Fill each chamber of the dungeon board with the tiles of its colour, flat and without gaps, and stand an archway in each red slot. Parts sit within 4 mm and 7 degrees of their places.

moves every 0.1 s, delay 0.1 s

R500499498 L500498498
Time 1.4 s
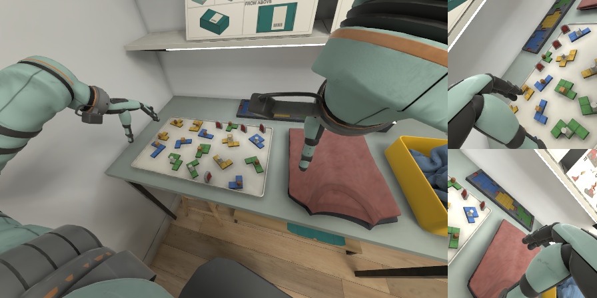C549 R531552295500600500547500588081t513490603i518589604m503590605e589501246 L433567333500600500453500412080t513510603i518411604m503410605e370552269 E529538

L500500497
R501498499 L497508494496499497500
R501498499 L493520487490497494500
L490532477485495490500
L488541467480493485500
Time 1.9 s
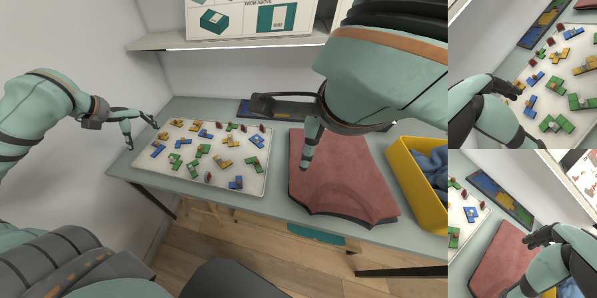C549 R531552295500600500547500588081t513490603i518589604m503590605e589501246 L431574329507599490456494411080t513510603i518411604m503410605e369555266 E529538

L489546457476491480500
L494546449474488476500
L500541443473486472500
L506532440473484469500
L512522443475482467500
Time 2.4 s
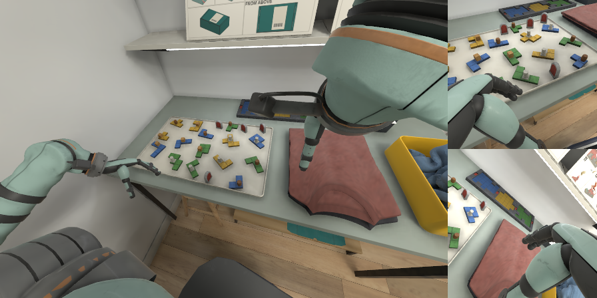C549 R531552295500600500547500588081t513490603i518589604m503590605e590501246 L429598301554571455466469411080t513510603i518411604m503410605e370571237 E529538

L515511449478480466500
L515503458481479467500
L514497467485480470500
L512492476489482474500
L509491483492484479500e537503467
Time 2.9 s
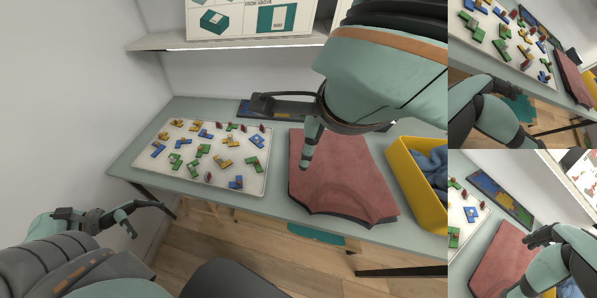C549 R531552295500600500547500588081t513490603i518589604m503590605e589501246 L438599279595507470476455414080t513510603i518411604m503410605e389579201 E529538

L505492489495487484500
L503494493497492489500
L501497497498496495500
hold
L500499499
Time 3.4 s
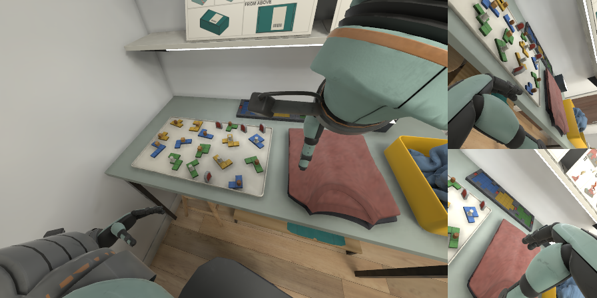C549 R531552296500600500547500588081t513490603i518589604m503590605e589501247 L440596276598484488482453414080t513510603i518411604m503410605e403579189 E529538

hold
hold
hold
L500498499
L500497498
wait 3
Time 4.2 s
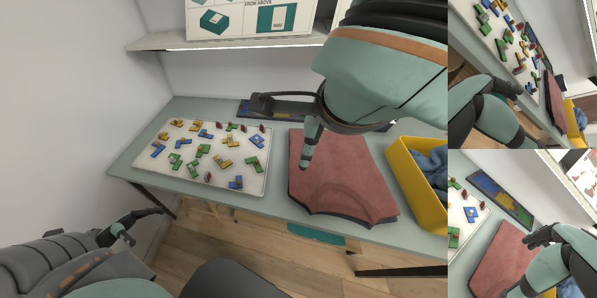C549 R531552296500600500547500588081t513490603i518589604m503590605e589501246 L440596275598485488482453414080t513510603i518411604m503410605e403579188 E529538

Rm500499500
Ri498500500m500487500
Ri497500500m500460488
Ri496500500m501454471
Ri497500500m502465461
Rm502485469
Ri499500500
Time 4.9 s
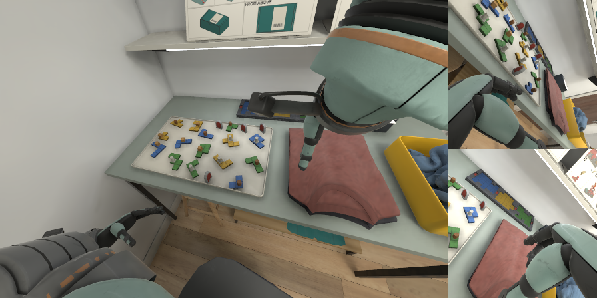C549 R531552296500600500547500588063t513490603i514589604m504541578e589501246 L440596275598485488482453414080t513510603i518411604m503410605e403579188 E529538

hold
hold
B500501503
B500503511
B499506522
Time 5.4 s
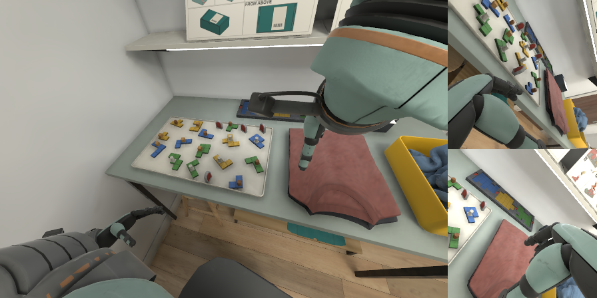C549 R531552296500600500547500588061t513490603i513589604m505537563e589501247 L440596275598485488482453414080t513510603i518411604m503410605e403579189 E529538

L499499499 B498510534
B498513545
B498515554
B497517561
B497519568
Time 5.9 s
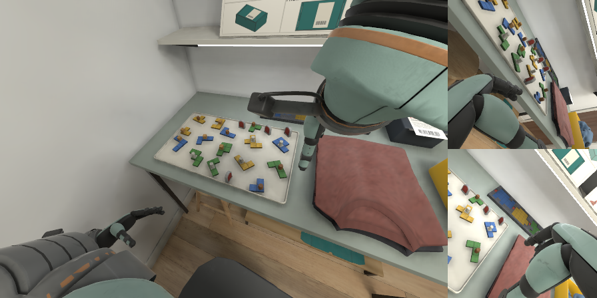C549 R531552295500600500547500588061t513490603i513589604m505537563e589501246 L440596275598485488482453414080t513510603i518411604m503410605e403579188 E529538

B496521572
B496521575
B496521575
B496521574
B496520570
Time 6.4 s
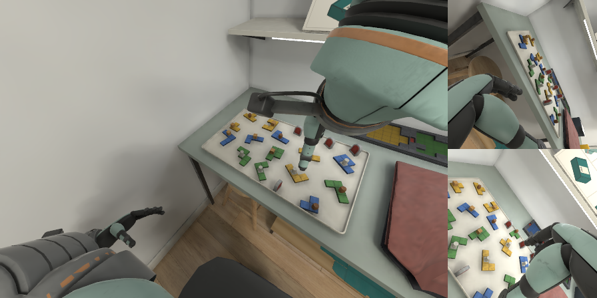C549 R531552295500600499547500588061t513490603i513589604m505537563e589501246 L440596275598485488482453414080t513510603i518411604m503410605e404578188 E529538

B497518565
B498516558
B498514550
B498512540
B499509529
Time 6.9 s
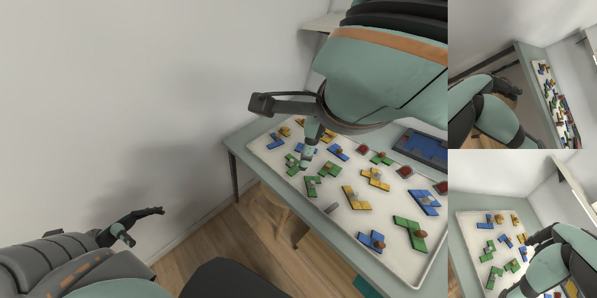C549 R531552295500600499547500588061t513490603i513589604m505537563e590501246 L441596275598485488482453414080t513510603i518411604m503410605e404578188 E529538

B499505518
hold
hold
hold
hold
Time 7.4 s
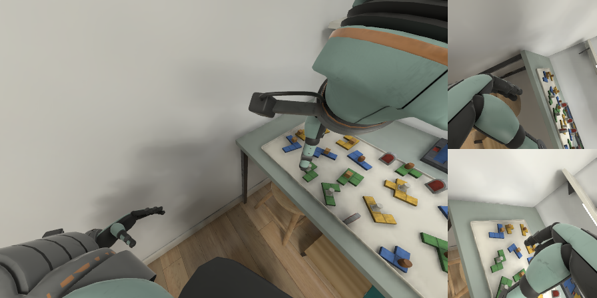C549 R531552295500600500547500588061t513490603i513589604m505537563e590501246 L441596275598485488482453414080t513510603i518411604m503410605e404579188 E529538

hold
hold
hold
hold
E497499
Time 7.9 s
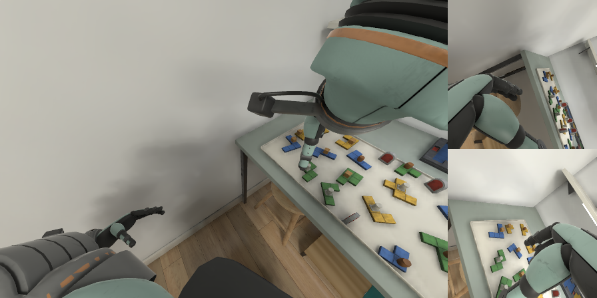C549 R531552296500600500547500588061t513490603i513589604m505537563e589501246 L441596275598485488482453414080t513510603i518411604m503410605e404579188 E529538

E481494
E453485
E420475
E390466
E369459
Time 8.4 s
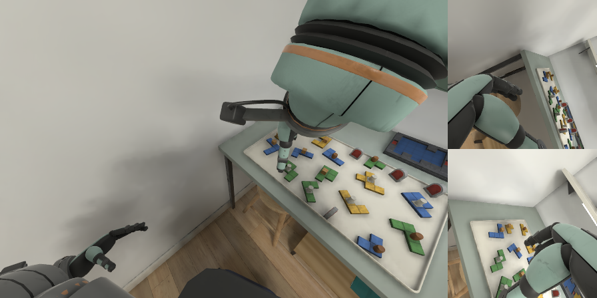C547 R519553299500600500531500595061t513490603i513589604m505537563e585502260 L433596264599485504496453412080t513510603i518411604m503410605e411579172 E519534

E361456
E366458
E383463
E412472
E448483
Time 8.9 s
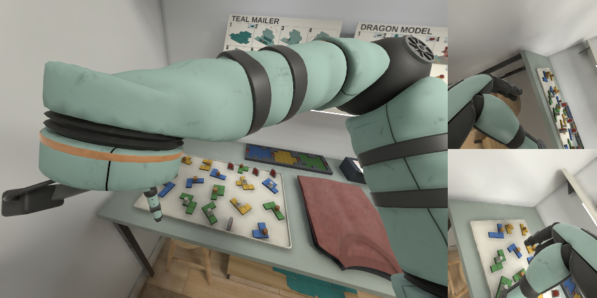C533 R469558293500600500463500593061t513490603i513589604m505537563e544507306 L426601211573485567554453430080t513510603i518411604m503410605e468584127 E478522

hold
hold
hold
hold
hold
hold
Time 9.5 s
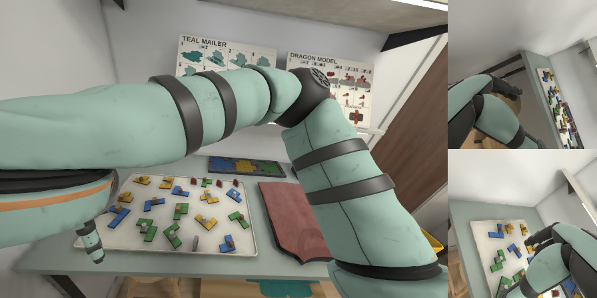C529 R458560287500600500447500585061t513490603i513589604m505537563e530508312 L430603198560485579565453441080t513510603i518411604m503410605e486586122 E467518

hold
R501499499499500500500
R500502496495501501500
R498505493491502503500e501505504
R497506489486503504500e502505504
R496507484480505505500e503509507
R494507480474507506500e503513509
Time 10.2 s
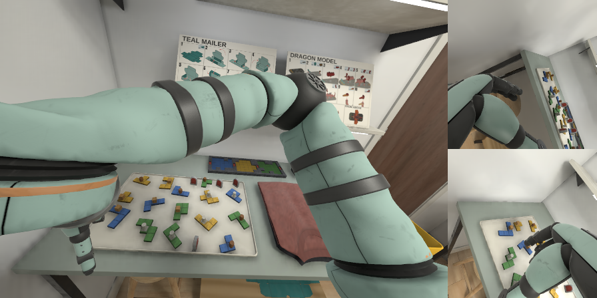C529 R457562283497599486449510586061t513490603i513589604m505537563e530511314 L430603198560485579565453441080t513510603i518411604m503410605e486586122 E467518

R492505476469509506500e505515511
R491502473463513506500e505518512
R489495471456517506500e508521514
R486485472450521506500e510523514
R483475477444526504500e511525514
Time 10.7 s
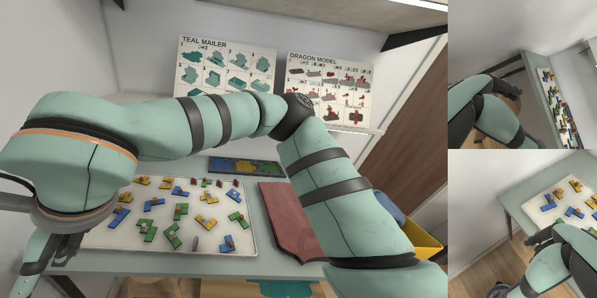C529 R450564268477570433464558573061t513489603i513589604m505537563e532519320 L430603198560485579565453441080t513510603i518411604m503410605e486586122 E467518

R480465487439530501500e512526514
R477457503433533498500e514528513
R474454523428535495500e514532513
R474454546424537492500e516531511
R478464568420538490500e518533510
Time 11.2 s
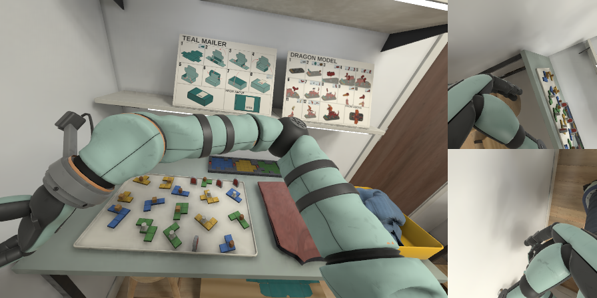C529 R436541266429477433485597482061t513489603i513589604m505537563e539532326 L430603198560485579565453441080t513510603i518411604m503410605e486586122 E467518

R484479587418539491500
R493500602417539492500
R505523610417539493500
R517541606419540495500e518528502
R526548592423541499500e513521501
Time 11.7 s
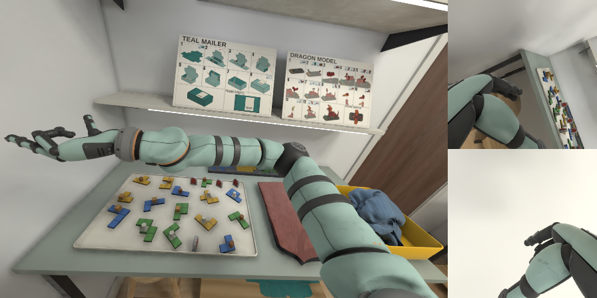C529 R429536319417482552447497415061t513489603i513589604m505537563e549549330 L430603198560485579565453441080t513510603i518411604m503410605e486586122 E467518

R530549573430540503500e507516500
R533550556437540506500e503513500
R537549543444541506500e501511500
R540549531450540505500e500511500
R541545520457539504500e500509500
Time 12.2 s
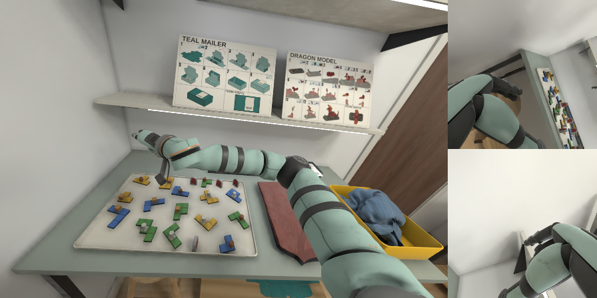C529 R447567358466570563423441524061t513489603i513589604m505537563e554558330 L430603198560485579565453441080t513510603i518411604m503410605e486586122 E467518

R540541511464537501500
R537534505471534500500
R534528500477530499500
R531523498481526497500e499507499
R527517497485522497500e498507499
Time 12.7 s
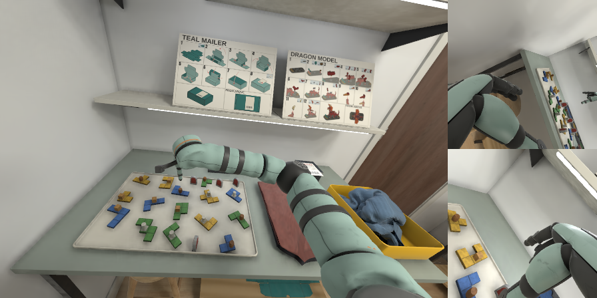C529 R469590363491598520466478592061t513489603i513589604m505537563e555562330 L430603198560485579565453441080t513510603i518411604m503410605e486586122 E467518

R522513497489518497500e499505499
R517509497492513497500e499503500
R512506497495509497500e499502500
R507502498497506498500e498502500
R503499499
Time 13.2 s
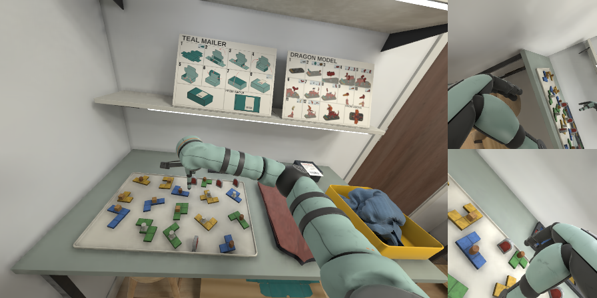C529 R480597361499600501496499600061t513489603i513589604m505537563e555565330 L430603198560485579565453441080t513510603i518411604m503410605e486586122 E467518

R501499499
hold
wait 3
R501497498
hold
hold
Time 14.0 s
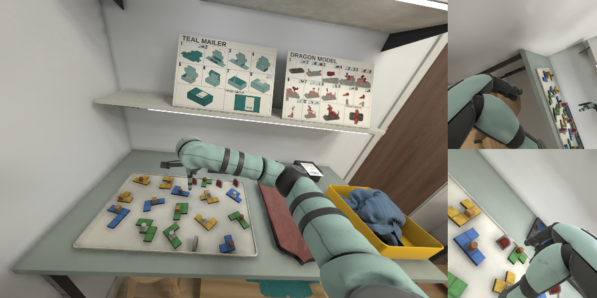C529 R481598361500600500498500600061t513489603i513589604m505537563e555565330 L430603198560485579565453441080t513510603i518411604m503410605e486586122 E467518

R498498501500504500500t500501500i500499500
R495498503500510500500t500506501i500494501
R490500506500518500500t500512501i500489501
R485504509500526500500t500515501i500485501
R481515511500533500500t500513500i500487500
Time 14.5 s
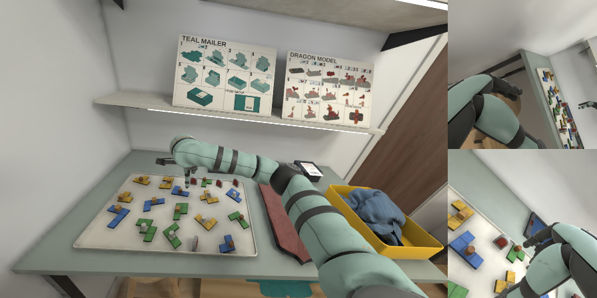C529 R478598363500600500514500599051t513496604i513582605m505537563e549563330 L430603198560485579566453441080t513510603i518411604m503410605e486586122 E467518

R479527512501536500500t500512500i500488500
R481535512501534500500t500513500i500488500
R484539511501530501500t500506500i500496500
R490531507501521501500t501516497i501485497m500500498
R495519503501512500500t500501500i500497500m499500500
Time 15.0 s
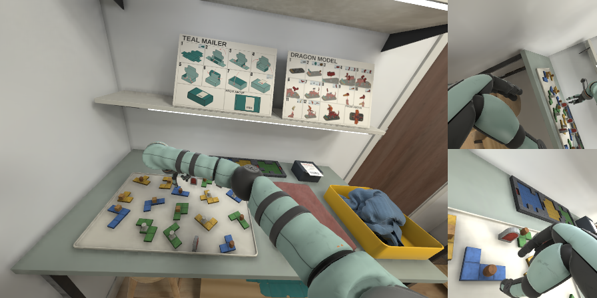C529 R468614369500600499569501572023t513514605i513564605m505537563e521566323 L430603198560485579565453441080t513510603i518411604m503410605e487586122 E467518

R498509501501505500500t500502500
Rt500509498i501491498m500500499
Rt499500500i500501500m501500500
hold
Rt500495501m500500501
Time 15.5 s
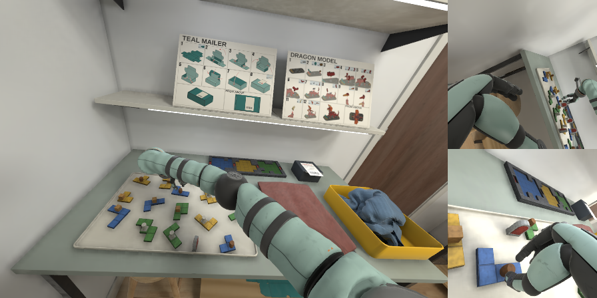C529 R466619371500600500577500564009t513524603i514554604m505537561e513568319 L430603198560485579565453441080t513510603i518411604m503410605e487586122 E467518

Ri499502501
R501502499
R502508499
R502511499
R502510500
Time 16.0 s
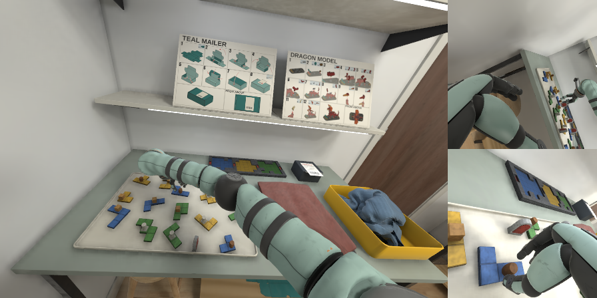C529 R466621371500600500577500564016t513519604i513560606m505537562e513569319 L430603198560485579565453441080t513510603i518411604m503410605e487586122 E467518

R501506500
R501502499
hold
hold
R501498499t500502501i500496500
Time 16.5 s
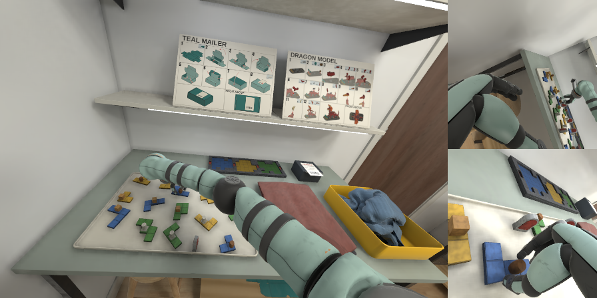C529 R466625371500600500577500564016t513519604i513560606m505537562e513571318 L430603198560485578565453441080t513510603i518411604m503410605e487586122 E467518

Rt500505501i500494500
Rt500505500i500493500
Rt500506500i501493500
Rt500506500i501493500
Ri501493500
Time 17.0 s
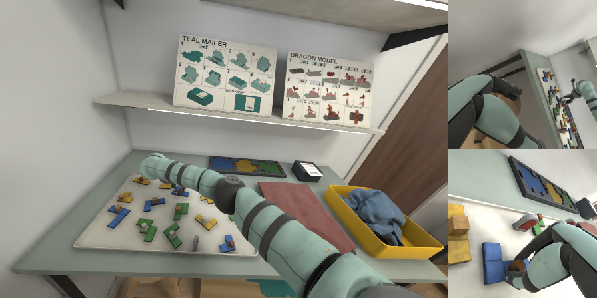C529 R466625371500600500577500564007t513525605i513552606m505537562e513571318 L430603198560485579565453441080t513510603i518411604m503410605e487586122 E467518

Rt500503499i500495499
Rt500505498i501493497m500500498
R502498499t500506498m500500497
R503492499t500510498i501491498
R506484500500498500500i501492498m500500497
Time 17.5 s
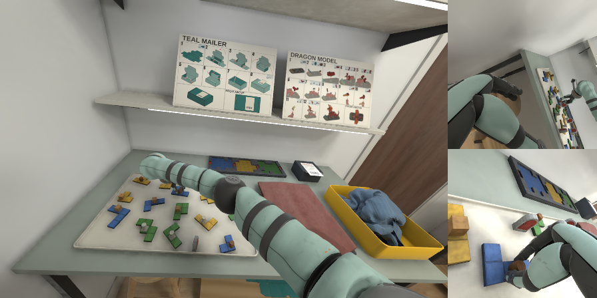C529 R467625371500600500577500564006t513525605i513550606m505537560e513571318 L430603198560485579565453441080t513510603i518411604m503410605e487586122 E467518

R516473502500493500500
R526466504500488500500
R536465506500483500500m500500498
R543469507500479500500
R543479506499479500500
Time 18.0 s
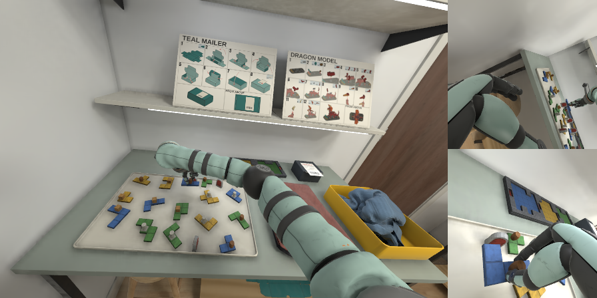C529 R479609373500600501561500579005t512526605i513550606m505537557e532566327 L430603198560485578565453441080t513510603i518411604m503410605e487586122 E467518

R537490505499482500500
R526496504500488499500
R515498502500493499500
R507498501
R502498500500499500500
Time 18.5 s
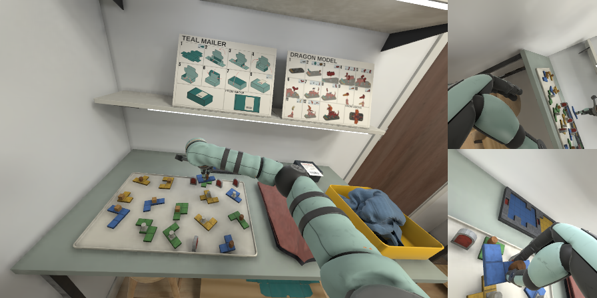C529 R493606375500600500539500592005t512526605i513550606m505537556e555564330 L430603198560485578565453441080t513510603i518411604m503410605e486586122 E467518

hold
hold
B501500501
B505498510
B512495525
Rt502508498i501492498 B520493541
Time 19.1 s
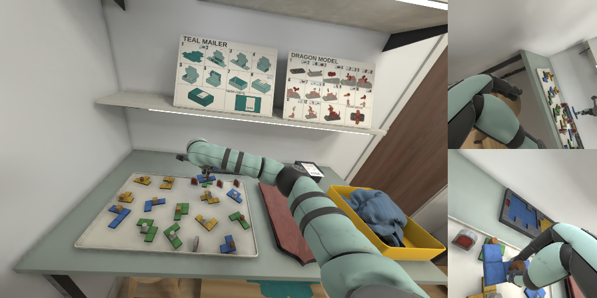C529 R494606376500600500539500592005t512526605i513550606m505537556e555565330 L430603198560485579566453441080t513510603i518411604m503410605e486586123 E467518

Rt502507498i501493498 B528491554
B532489562
B533489564
Rt500507498m500500501 B531490561
B526491552
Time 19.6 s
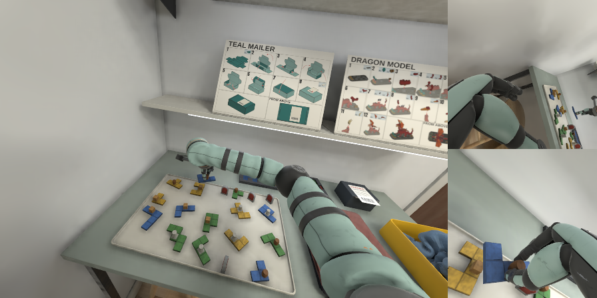C529 R494606376500600500539500592005t514526605i513550606m505537556e555564329 L430603198560485579565453441080t513510603i518411604m503410605e486586121 E467518

B520493539
B512496524
hold
hold
hold
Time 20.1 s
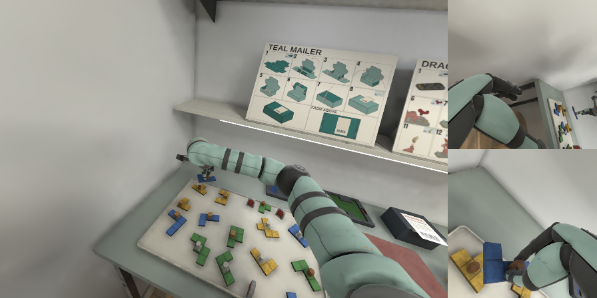C529 R494606375500600500539500592005t514526605i513550606m505537557e557564328 L430603197560485579565453441080t513510603i518411604m503410605e487585121 E468518

hold
hold
hold
hold
hold
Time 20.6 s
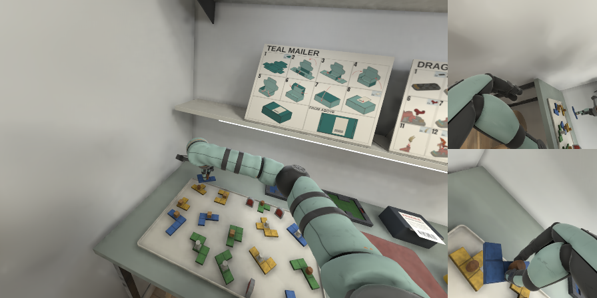C529 R494606376500600500539500592005t514526605i513550606m505537557e556564329 L430603198560485578565453441080t513510603i518411604m503410605e486586122 E467518

hold
hold
R507499501500498500500
R515498502500496500500
R528498504500493500500
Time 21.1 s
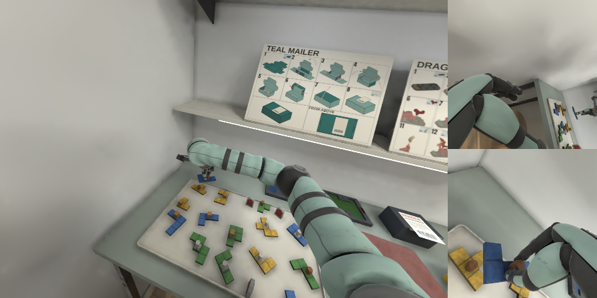C529 R495606376500600500538500592005t514526605i513550606m505537557e557564329 L430603198560485579565453441080t513510603i518411604m503410605e486586122 E467518

R541498507500491501500
R552499508500488501500
R558500510500486500500
R559502510500485500500
R559505510500485500500
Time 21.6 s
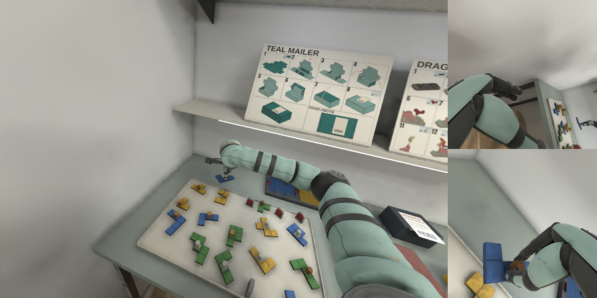C529 R518606380499600500519500598005t514526605i513550606m505537557e581562323 L430603198560485578565453441080t513510603i518411604m503410605e486586122 E467518

R559506510500486500500t499508498i501492498
R559506510499486501500i501491497m500500499
R559507510499485501500
R559507510500485500500
R558506510500485500500m500500499
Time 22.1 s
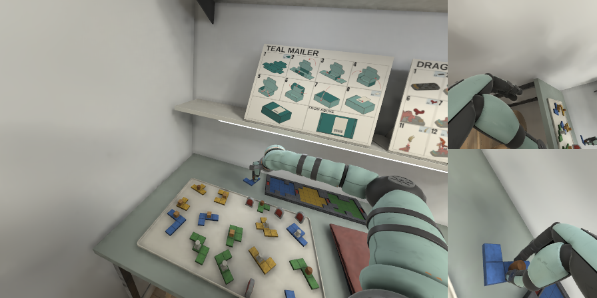C529 R552611387498600499491501600005t512526605i513550606m505537557e603551309 L430603198560485578566453441080t513510603i518411604m503410605e486586122 E467518

R558506511500485501500
R559506511501485500500
R559506511501486499500
R555506510500486500500
R550506509500487500500
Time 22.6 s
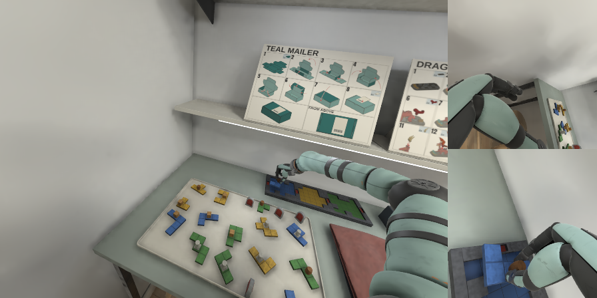C529 R585615393498600499464501593005t512526605i513550606m505537556e608550304 L430603198560485578566453441080t513510603i518411604m503410605e486586122 E467518

R539506506501490500500
R526505503500493499500
R513504501500496499500
R503502500t501509498i501492498
hold
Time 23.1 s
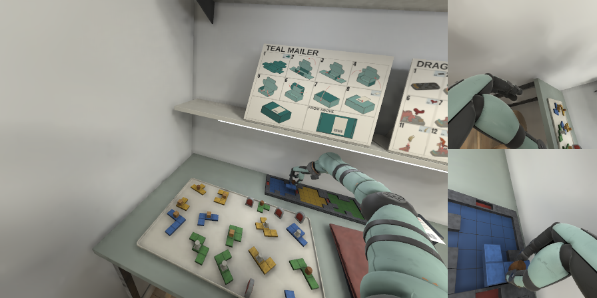C529 R603620397497600498449500586005t512526605i513550606m505537556e603564309 L429603198560485579566453441080t513510603i518411604m503410605e485586122 E467518

hold
hold
hold
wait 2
R499497498
hold
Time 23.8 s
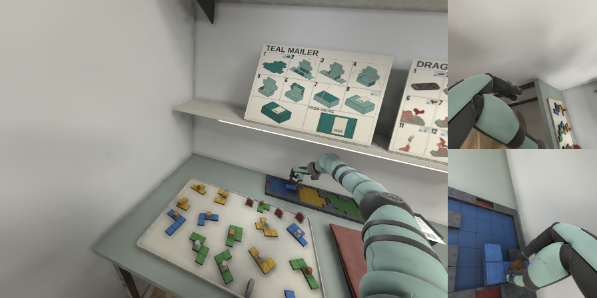C529 R604620397498600498449501586005t513526605i513550606m505537556e603564309 L430603198560485579566453441080t513510603i518411604m503410605e486586122 E467518

hold
hold
R500499498500501504500
R500500497499503507500
R500501497
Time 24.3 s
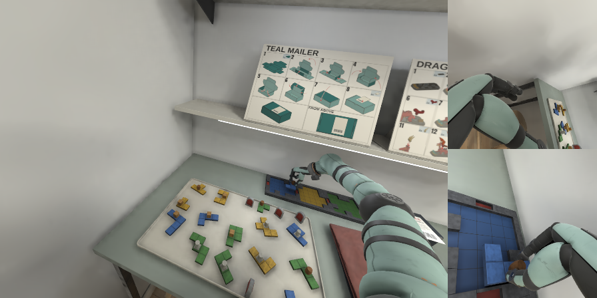C529 R603620396494600498450499587005t513526605i513550606m505537556e603565309 L430603198560485579566453441080t513510603i518411604m503410605e486586122 E467518

R500501498500501501500
R500501499e499507500
R500500499e498508500
R500500499501500499500
R500500499502500497500
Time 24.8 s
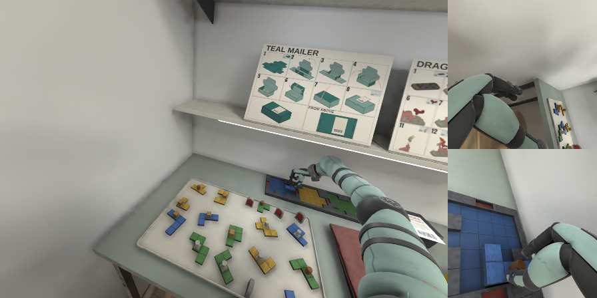C529 R604622396492600498451498587005t513526605i513550606m505537556e603568309 L429603198560485579566453441080t513510603i518411604m503410605e486586122 E467518

R500500498501499497500
R500499498501498499500
R499499499
R500499499500500500500
R500498499
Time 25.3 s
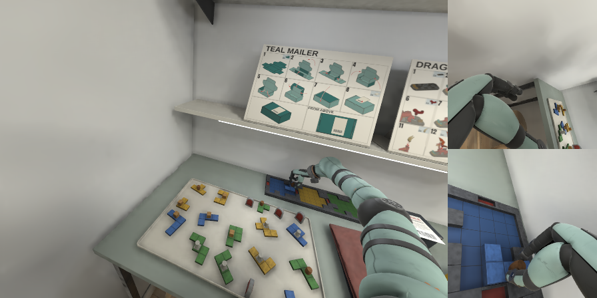C529 R604623396494600499450498587005t513526605i513550606m505537556e603568308 L429603198560485579566453441080t513510603i518411604m503410605e485586122 E467518

hold
Rt501506499i501493498
R500499499t500502500i500498500
R500500499t500499500i500501500
R500500499501499500500i500501500
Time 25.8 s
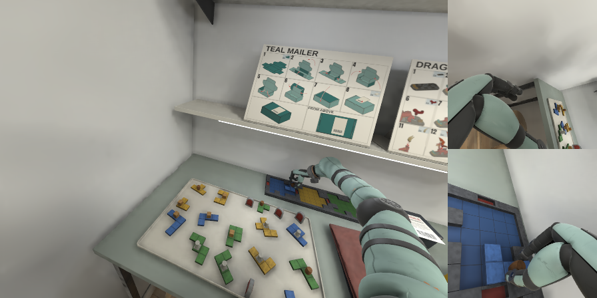C529 R604624397494600499450498587006t513525605i513551607m505537556e603568308 L429603198560485579566453441080t513510603i518411604m503410605e485586122 E467518

Rt500498499i500502499
R499496498t500498500i500503500
R499494498t500495499i499507499m500500501
R500490499t500493500i500508499m500500502
R499484498t500496500i500506499m500501503
